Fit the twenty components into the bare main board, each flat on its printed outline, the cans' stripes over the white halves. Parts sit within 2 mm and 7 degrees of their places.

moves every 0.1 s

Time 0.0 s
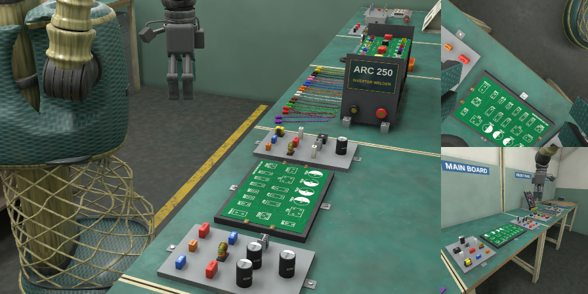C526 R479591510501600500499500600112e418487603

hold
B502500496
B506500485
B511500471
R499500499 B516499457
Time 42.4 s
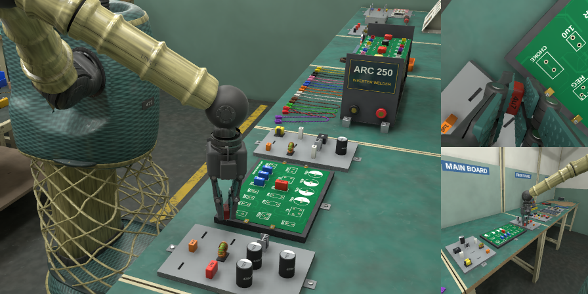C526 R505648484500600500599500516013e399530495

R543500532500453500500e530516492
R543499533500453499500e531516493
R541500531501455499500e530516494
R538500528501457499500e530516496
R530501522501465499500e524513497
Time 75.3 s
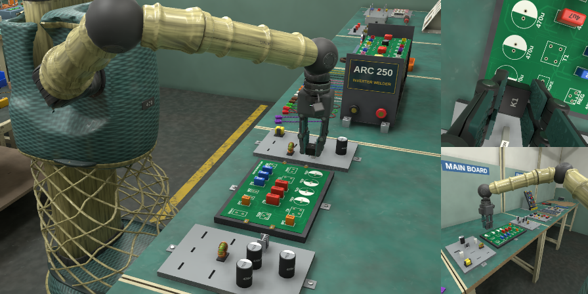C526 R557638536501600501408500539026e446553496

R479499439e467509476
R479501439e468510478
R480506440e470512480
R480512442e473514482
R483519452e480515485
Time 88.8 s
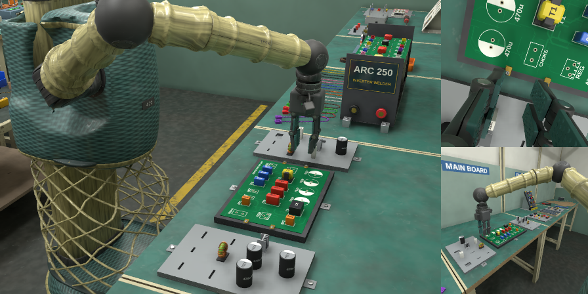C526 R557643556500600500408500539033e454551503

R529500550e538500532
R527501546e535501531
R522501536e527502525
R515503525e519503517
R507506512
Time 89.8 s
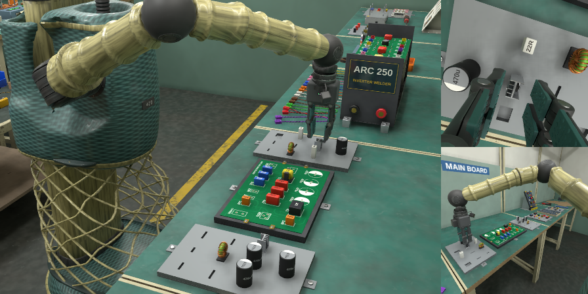C526 R570645579500600500408500539033e472553518

hold
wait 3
R499507500
R499514500
R500517500
R500516500
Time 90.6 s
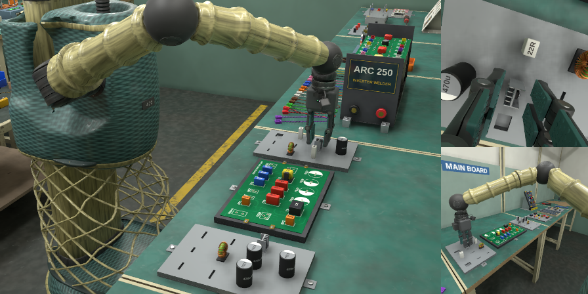C526 R570650579500600500408500539033e473554518

R500512500
R500507500
R500503500
hold
hold
R500500500500500500467
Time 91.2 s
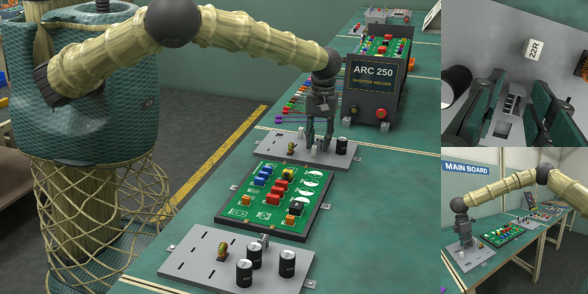C526 R570654578500600500408500539033e474555518

hold
hold
hold
R500499501
R500493501e499500499
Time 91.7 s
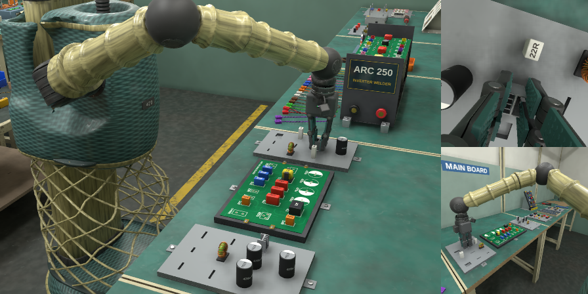C526 R570654578500600500408500539017e474555518

R499484499e496496498
R497473495e490490497
R494465489e484486494
R487470475e476488485
R480482461e469493475
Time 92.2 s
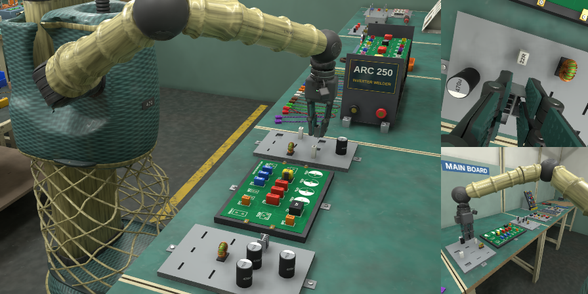C526 R567640573501600500408501539017e467550514

R474493450e463498468
R471498445e460502466
R471500444e459504467
R471499444e459505470
R471499444e459506472
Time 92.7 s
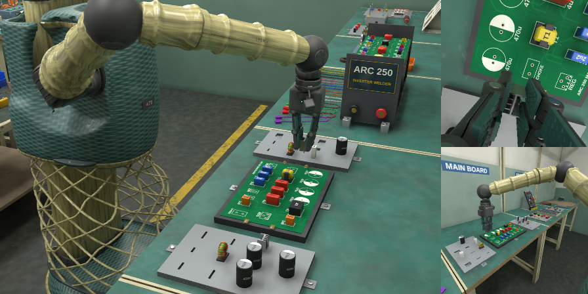C526 R552639544501600501408501539017e445551496

R470500444e458508474
R471500443e459509476
R471500443e459510478
R471499444e460510480
R471502445e461511482
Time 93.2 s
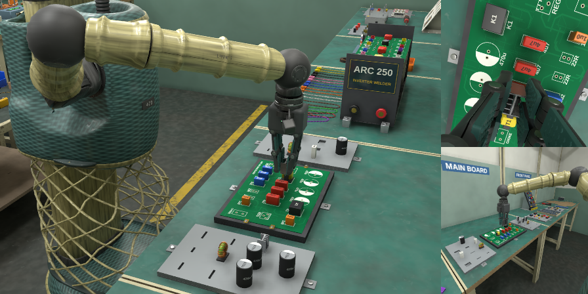C526 R536639513501600501408500539017e422557483

R472507447e464514484
R474514451e469516486
R481520463e479515489
R489522478e490513492
R496518491
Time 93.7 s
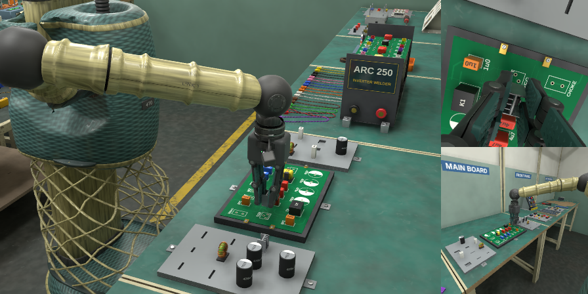C526 R525645491501600501408500539017e408565476

R499511498
hold
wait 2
R500500501
hold
R500500501
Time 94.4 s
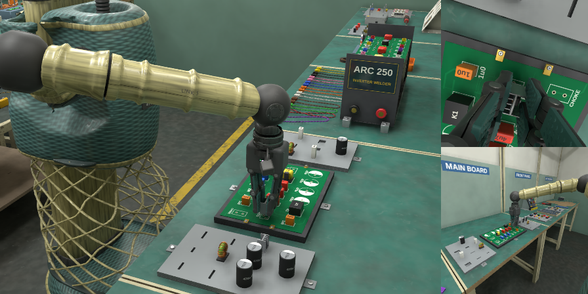C526 R524650489501600500408500539017e408566475

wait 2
R500500501
R500502501
R500503501
R500504500
R500505500
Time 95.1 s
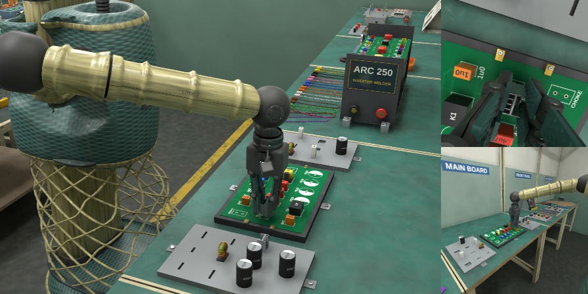C526 R524651490501600500408500539017e408566475

R500505501
R500504501
hold
hold
R500500500
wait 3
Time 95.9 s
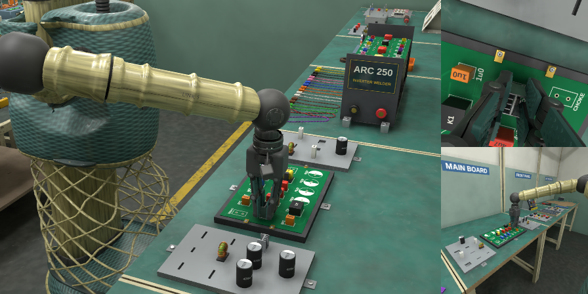C526 R525652490501600500408500539017e408566475

R500500501500500500510
hold
hold
hold
R500497500
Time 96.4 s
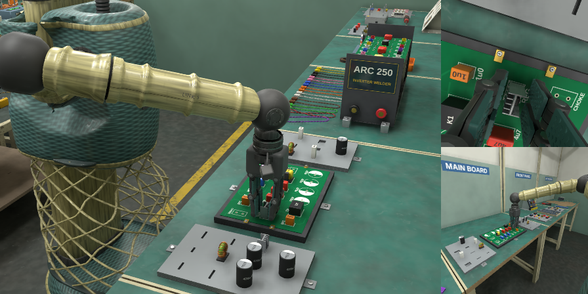C526 R524652490501600500408500539027e408566475

R500491500
R500484500
R500478499
R500477492
R498486478e493502498
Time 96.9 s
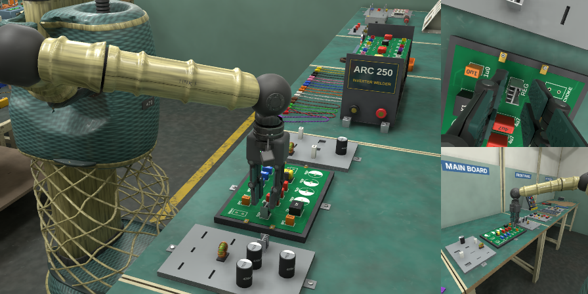C526 R524643487501600500408501539027e406563476

R495495463e491509495
R493500450e491509495
R493500448e492509495
R494501458e495509496
R496504472e498507497
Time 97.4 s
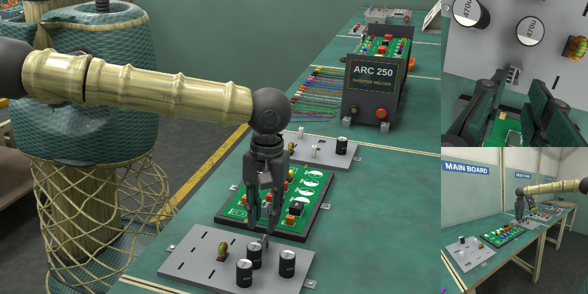C526 R521643465501600501408500539027e402568474

R499506487
R500505497
R500503501
hold
hold
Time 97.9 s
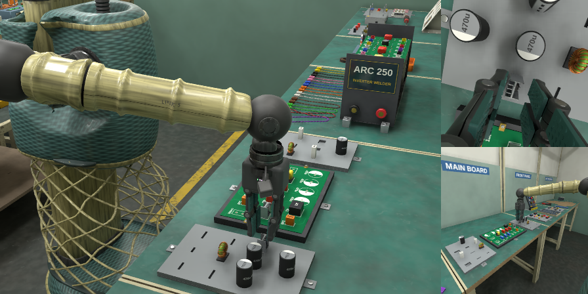C526 R521645461501600500408500539027e402569473

R500506501
R500513501
R500517500
R500516500
R500511501
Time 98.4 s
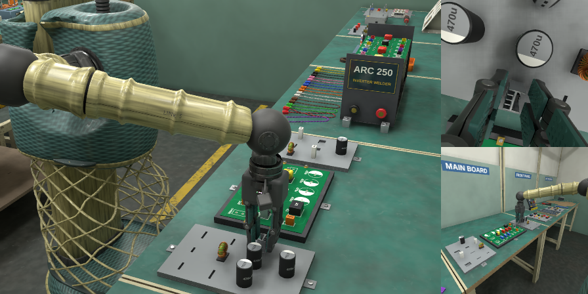C526 R521652461501600500408500539027e403571473

R500506501
R500503501
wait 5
R500499500
hold
hold
hold
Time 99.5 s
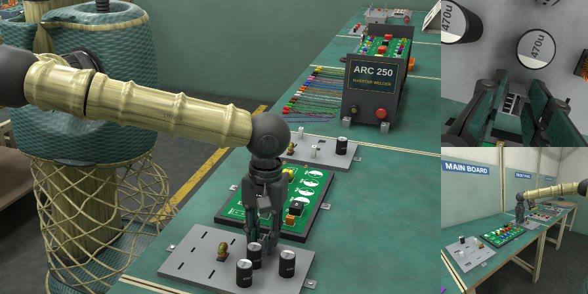C526 R521654461501600500408500539027e403571472

R500499500500500500473
hold
hold
hold
R501495501
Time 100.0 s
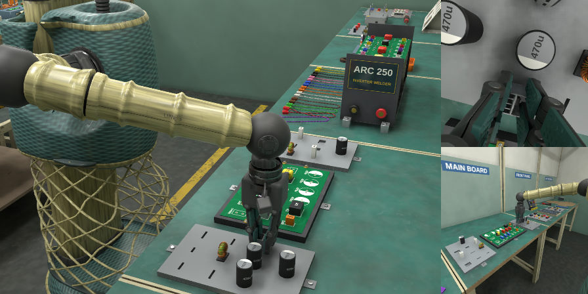C526 R521654461501600500408500539017e403571472

R501488501e499499500
R501478505500504500500
R501469511500512500500
R503469521500523500500e503473511
R505479532500534501500e508467515
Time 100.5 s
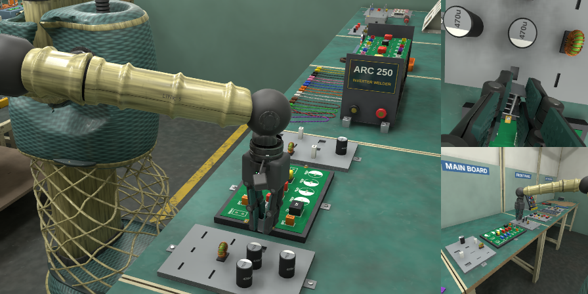C526 R521642465501600501417501555017e403565475

R507490540500540501500e513460521
R507497544500543501500e519447531
R507498545500545500500e521448533
R507497546500545500500e519460529
R507500546500545500500e518469526
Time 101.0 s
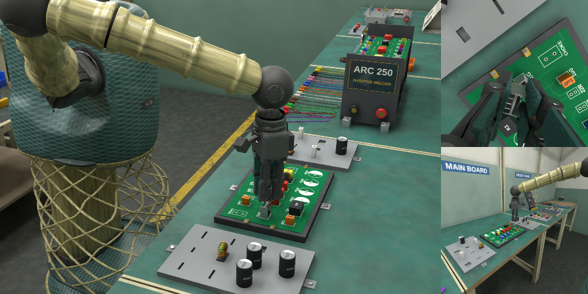C526 R525639489500600500482500598017e412541490

R507501546501545500500e519471528
R507500549501546500500e521469532
R508498551500548500500e524467537
R508498551500549500500e526466542
R508500550500549500500e527467547
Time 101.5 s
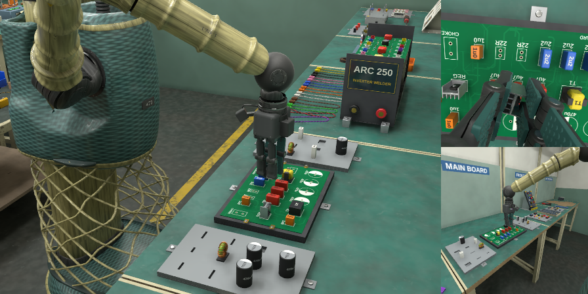C526 R529640515500600500564500577017e424523509

R508499550500549500500e527468552
R508499551501549500500e527470557
R508500550501549500500e527472560
R507504547500547500500e526478559
R506509540500544500500e526484555
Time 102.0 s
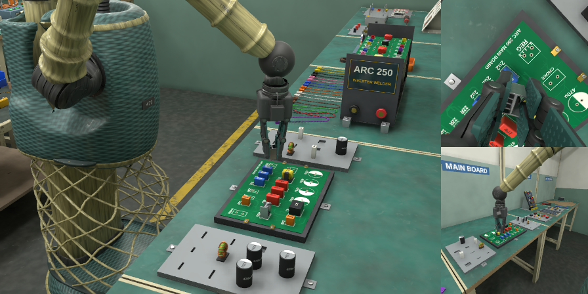C526 R533641542500600500600500497017e440508540

R504516529500534500500e523493542
R502521518500522500500
R501519508501510499500
R501512502
R500505500500500500500
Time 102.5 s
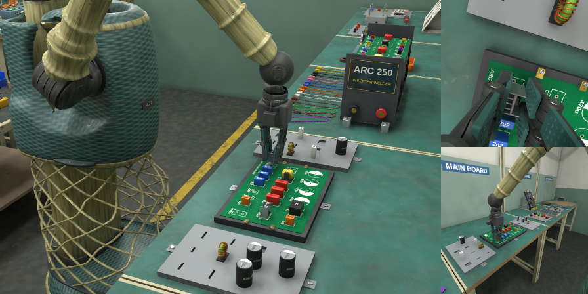C526 R535649551500600500592500461017e449507553

hold
hold
hold
hold
hold
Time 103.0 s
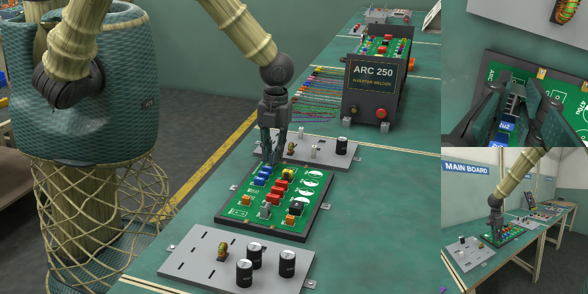C526 R535650551500600500592500461017e449507553

R500501501
R500502501
R500504501
R500504501
R500505500
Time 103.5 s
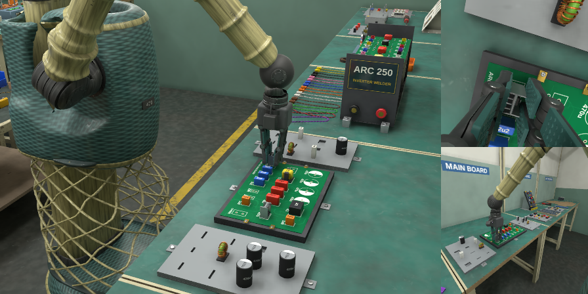C526 R535651551500600500592500461017e450508554

R500505500
R500504500
hold
hold
R500501500500500500510
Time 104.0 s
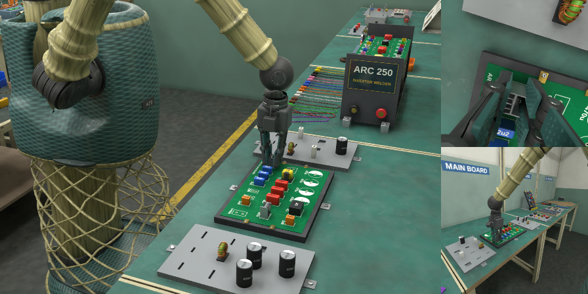C526 R535653551500600500592500461018e451508553

R500501500500500500508
hold
hold
R500497501
R500491500
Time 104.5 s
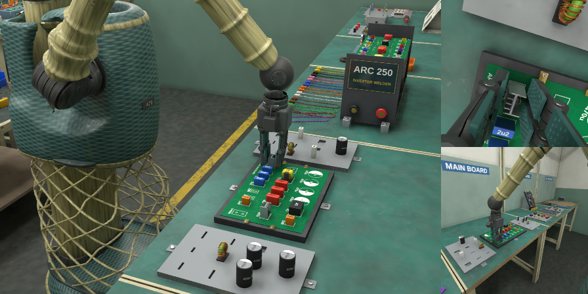C526 R535653551500600500592500462025e451508554

R501483502
R502475505e487491502
R507475512e491492506
R514483524e502496515
R521493537e514500523
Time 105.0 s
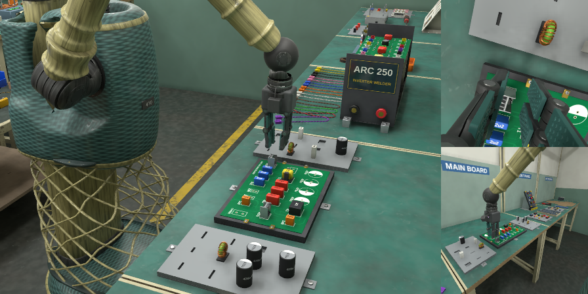C526 R539642558500600500592500461025e448505557

R526498547e520503527
R528500551e523506530
R529500552e523507531
R529500551e522508530
R527500550e521509528
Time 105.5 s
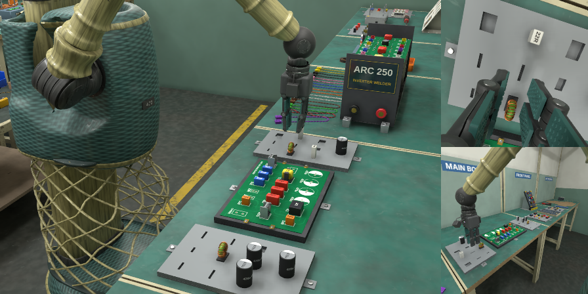C526 R553642583500600500592500462025e460508574

R523501543e518509524
R518502532
R511505520
R505506508
R501506502
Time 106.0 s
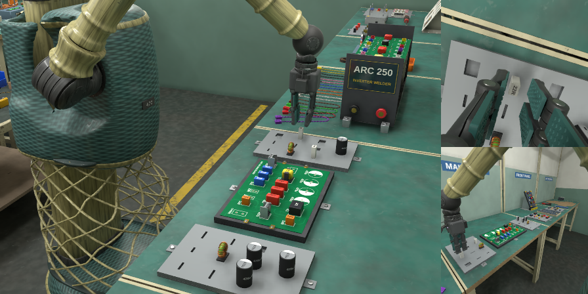C526 R561644598500600500592500461025e467512583

hold
hold
hold
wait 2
R499500499
hold
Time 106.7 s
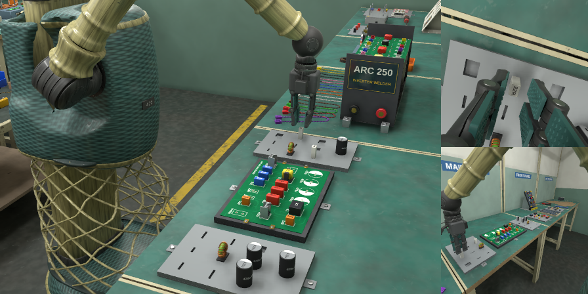C526 R561644598500600500592500462025e467512583

R500500499
hold
hold
R500507500
R500514500
R500519501
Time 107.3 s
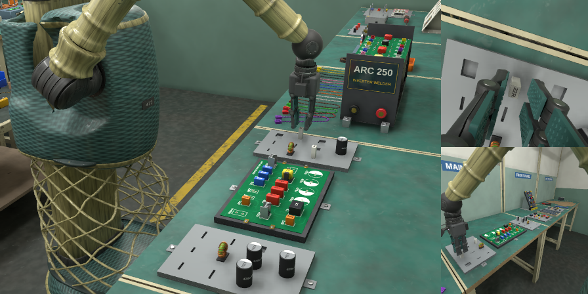C526 R561647598500600500592500462025e469513583

R499518501
R499513500
R500508500
hold
hold
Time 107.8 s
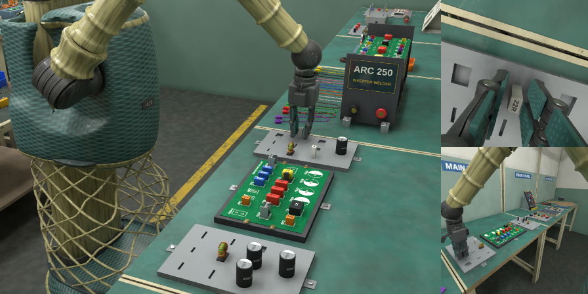C526 R561654598500600500592500462025e472516584

hold
R500500500500500500475
hold
hold
hold
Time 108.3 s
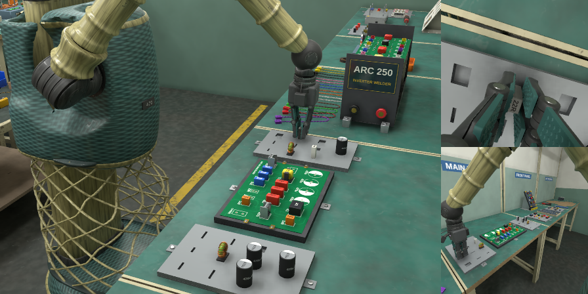C526 R561654598500600500592500462011e472516584

R500495500e498498496
R500488500
R499477497500499500500
R496465493500497500500
R490461480500491500500e473483477
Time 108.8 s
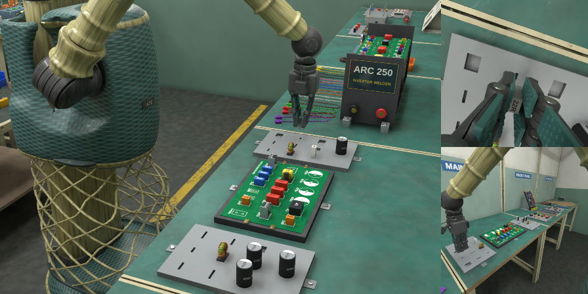C526 R559642596500600500594500465011e467512582

R482468464500484500500e470485459
R476480450501476500500
R472492444500469500500
R470498442500465501500e469503436
R470500442499464501500e468508434
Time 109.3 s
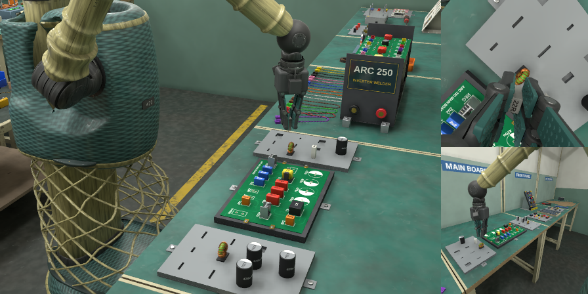C526 R546634568501600501598499517011e450508553

R471501441499464501500e466512435
R471501441499464500500e463515437
R471501441499463500500e461518440
R470504441499463501500e460522443
R471510442499466501500e463526447
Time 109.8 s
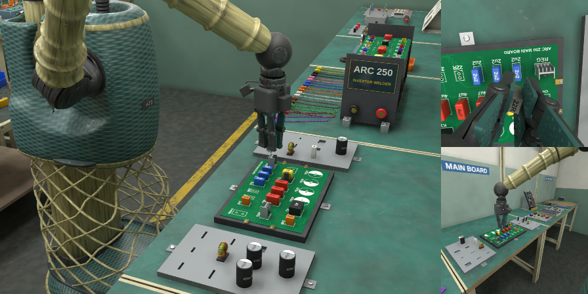C526 R530636536501600500566499575011e429517519

R472519445500470501500e467528453
R477524454500477500500e476525463
R484527468499485500500e487520475
R492524483499492500500
R497517494
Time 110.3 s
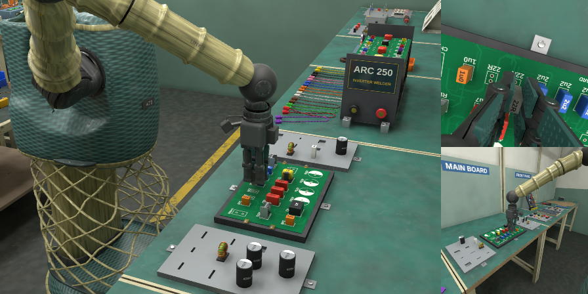C526 R521647517501600501539499592011e418529501

R500508499499499500500
R500503501
hold
hold
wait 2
R500502501
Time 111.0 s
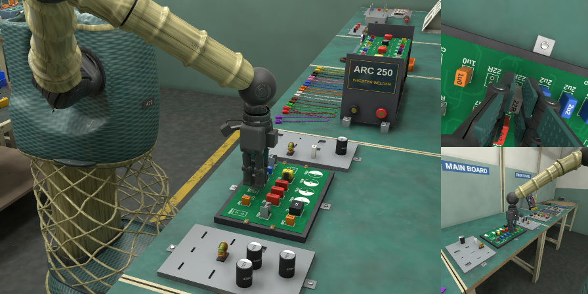C526 R521649517501600500539500592011e419529501

R500504501
R500505500
R500504500
R500505500
R500504500
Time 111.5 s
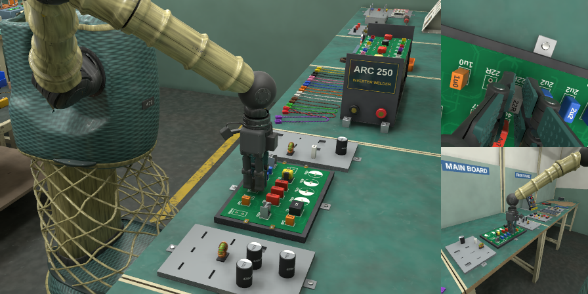C526 R521652517501600500539500592011e420530500

hold
hold
R500500500
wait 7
R500500500500500500510
R500500500500500500509
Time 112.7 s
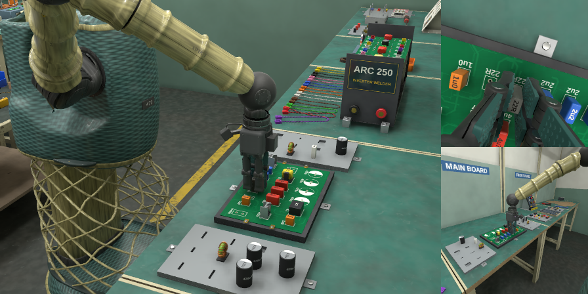C526 R521652517501600500539499592020e420530500

hold
hold
R500498501
R500492501
R500486500
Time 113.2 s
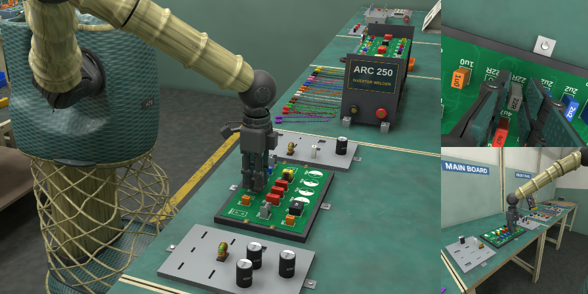C526 R521650517501600500539499592020e419529501

R501478500
R502475502500502501500
R508482510500508501500e504491510
R517492519500516500500e519490517
R529499531500528500500e536485530
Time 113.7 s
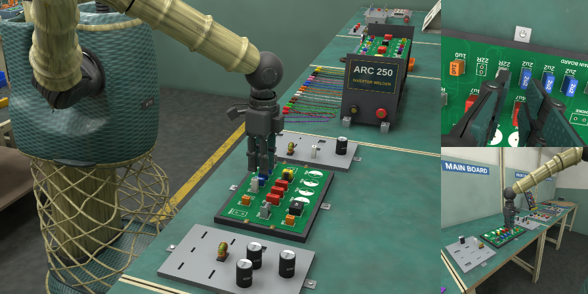C526 R526642523501600500554499584020e421525506

R537500540500537500500e548481543
R542499546500542500500e552481552
R542499547500544500500e551484556
R542500546500545500500e549488559
R543500546500544499500e546492560
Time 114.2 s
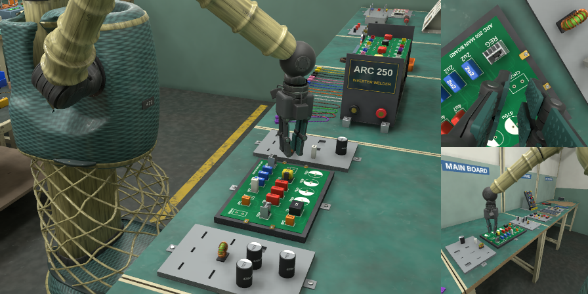C526 R548642547500600500598500519020e448516534

R543499546500543499500e542496560
R539499543500540499500e537499557
R531501533500531499500
R521503522500521499500
R511506511501511499500
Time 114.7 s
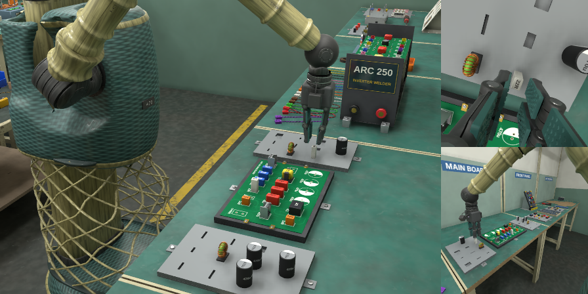C526 R565643565500600500593500463020e466516561

R503507504501504499500
hold
hold
R500499500
hold
R500502500
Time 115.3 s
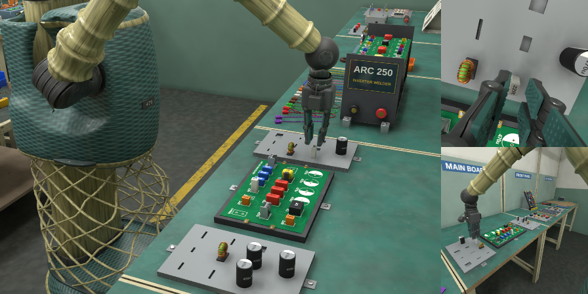C526 R565644566501600501592500461020e467516562

R500508501
R500514501
R500518500
R500517500
R499513500e506506497
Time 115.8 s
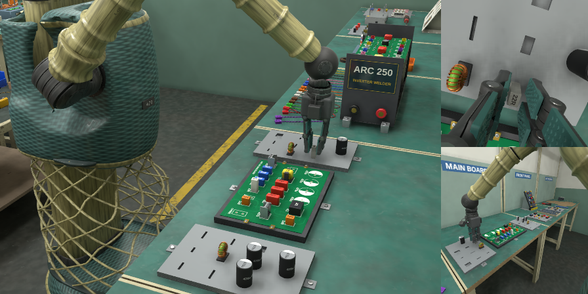C526 R565651566501600501592500461020e470519562

R500508500e503504497
Re502502499
R500500500
hold
hold
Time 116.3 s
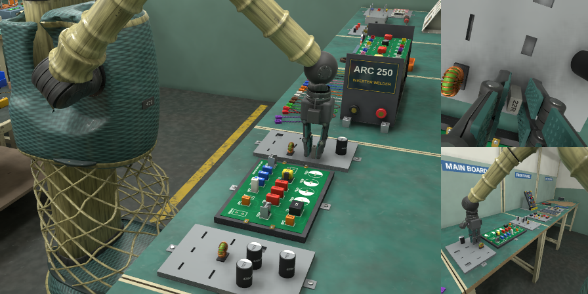C526 R565653566501600501592500461020e471520561

R500500500500500500480
hold
hold
hold
R500498500
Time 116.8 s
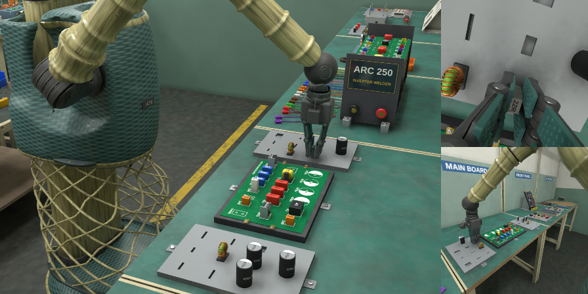C526 R565653566501600501592500461011e471520561

R500491500
R498483498500499500500
R492472492500494500500
R485467483500487501500e472486479
R474472470500477501500e465489462
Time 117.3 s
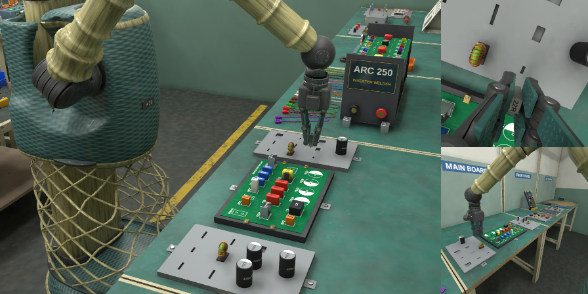C526 R562643562501600500596499470011e463515557

R465483459500468501500e460494449
R460493453500463500500e457499441
R458498452500460500500e456506440
R458500452500458501500e454511441
R459500452500458501500e453515444
